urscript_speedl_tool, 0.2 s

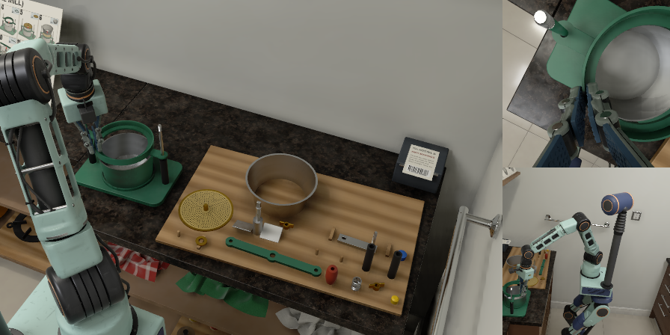R -366 1053 1120, -1 99 10, 92 -4 40, 5. Base. Camera 2013, 2 71 71, 100 -2 0

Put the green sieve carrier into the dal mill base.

speedl(in_tool([-0.002, -0.002, 0.022, 0.00, 0.00, 0.00]), a=5)
rq_move(255)
set_base([0.000, 0.000, 0.00])
